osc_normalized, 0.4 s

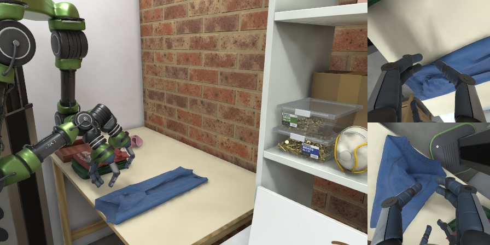R 270 -67 97, 0 0 -100, -97 23 0, 26, tips 0 -22 145, 12 21 146, -12 21 146. L 299 82 97, 1 0 -100, 98 18 1, 26, tips 0 22 146, 12 -21 147, -12 -21 147. Base. Camera 563 -990 587, 0 96 -27, 100 0 0

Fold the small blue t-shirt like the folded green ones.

[-0.017, -0.020, 0.002, 0.000, 0.002, 0.056, 0.58, 0.000, 0.000, 0.000, 0.000, 0.000, 0.000, 0.000, 0.000, 0.000, -0.121, -0.034, 0.007, -0.001, 0.002, -0.014, 0.59, 0.000, 0.000, 0.000, 0.000, 0.000, 0.000, 0.000, 0.000, 0.000, 0.000, 0.000, 0.000]
